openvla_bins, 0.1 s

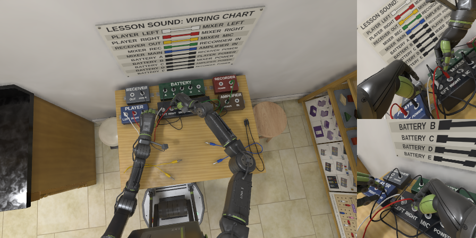R -34 -72 1085, -59 35 73, -30 -93 20, 0, tips 15 39 125, 17 54 126, 7 44 66, -10 42 59, -22 41 53. L -129 -28 1039, 7 -43 90, -9 90 44, 6, tips 15 -32 124, 15 -62 125, 6 -44 74, -10 -40 66, -22 -39 60. Base. Camera 1965, 0 -21 -98

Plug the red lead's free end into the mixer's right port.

128 129 130 128 128 128 0 128 128 128 128 128 128 128 127 129 128 128 128 128 128 128 128 128 128 128 128 128 17 128 128 128 128 128 128 128 128 128 128 128 128 128 128 128 128 128 128
